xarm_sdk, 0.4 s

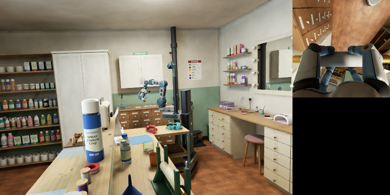R 503 160 289, 35 13 -93, -18 98 7, 61, tips 0 -39 157, 40 0 157, 0 41 157, -41 0 157. Base. Camera -916 2362 564, 52 -85 -10, -86 -51 -6
arm.set_servo_cartesian([503.3, 160.4, 289.0, 175.9, 21.4, -170.9])
arm.set_gripper_position(323)
arm.move_thumb(0.0, -39.4, 156.7)
arm.move_index(39.7, 0.0, 156.7)
arm.move_middle(0.0, 40.5, 156.8)
arm.move_ring(-41.0, 0.0, 156.6)
base.move(0.0, 0.0, 0.0)

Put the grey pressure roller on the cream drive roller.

arm.set_servo_cartesian([502.2, 160.7, 290.7, 175.9, 21.5, -170.9])
arm.set_gripper_position(243)
arm.move_thumb(0.0, -22.2, 151.5)
arm.move_index(11.4, 0.0, 145.5)
arm.move_middle(-1.0, 10.8, 144.0)
arm.move_ring(-12.5, 0.0, 145.6)
base.move(-91.5, 4.9, -6.6)
